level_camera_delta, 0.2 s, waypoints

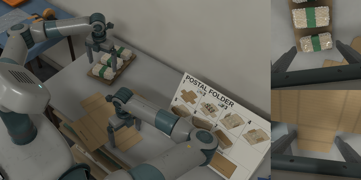R -55 1155 747, 0 100 0, 78 0 62, 128. L -176 1080 1125, 0 100 0, 88 0 -47, 128. Base. Camera 1167, -1 75 66, 100 1 0

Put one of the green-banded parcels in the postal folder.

R500499500500500500500 B500500500
